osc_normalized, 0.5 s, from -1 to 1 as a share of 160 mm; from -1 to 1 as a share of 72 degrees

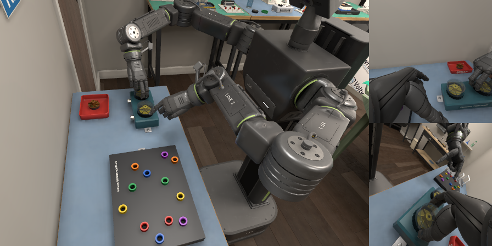R 513 -180 66, 0 -1 -100, -13 99 -1, 51, tips 12 8 105, 20 71 105, 5 71 105, -9 36 48, -18 35 43. L 465 -4 119, 15 -55 -82, -96 -27 0, 61, tips 13 10 103, 12 -89 104, 5 -37 62, -8 -34 55, -18 -33 50. Base. Camera 613 518 582, -28 -67 -69, -95 29 11

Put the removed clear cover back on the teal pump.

[-0.010, 0.002, -0.002, -0.011, 0.000, -0.773, 0.12, -0.008, -0.125, 0.075, -0.001, 0.059, 0.019, 0.004, 0.060, 0.023, 0.001, 0.007, -0.008, -0.002, 0.000, -0.007, 0.000, 0.002, 0.000, 0.000, 0.000, 0.000, -0.50, 0.000, 0.000, 0.000, 0.000, 0.000, 0.000, 0.000, 0.000, 0.000, 0.000, 0.000, 0.000, 0.000, 0.000, 0.000, 0.000, 0.000, 0.000]
